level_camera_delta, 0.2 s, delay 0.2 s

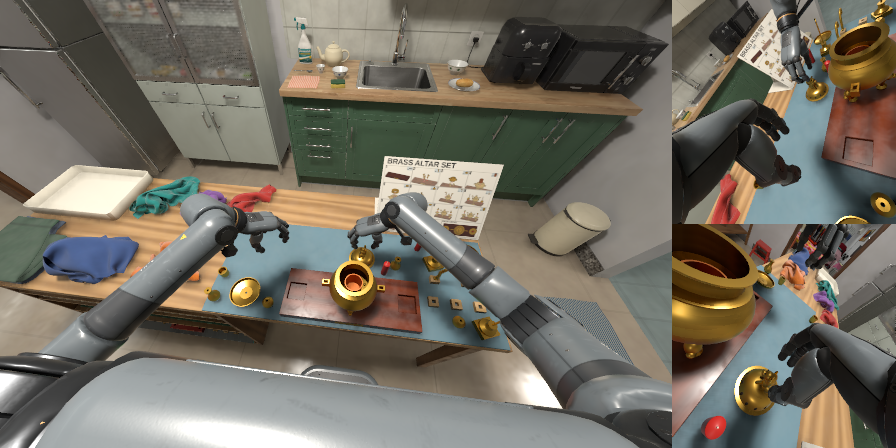R 98 648 404, 1 100 0, -99 1 15, 42, tips 17 18 124, 26 76 125, 6 76 124, -13 40 67. L -186 558 354, -1 100 0, -79 0 -61, 52, tips 17 -12 123, 27 -81 125, 6 -81 125, -13 -40 66. Base. Camera 772, 0 80 60, 100 0 0

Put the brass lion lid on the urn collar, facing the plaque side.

R498520500501499500501t500500500i500500500m500500500r500500500 L500500500500500500501t500500500i500500500m500500500r500500499 B500500500
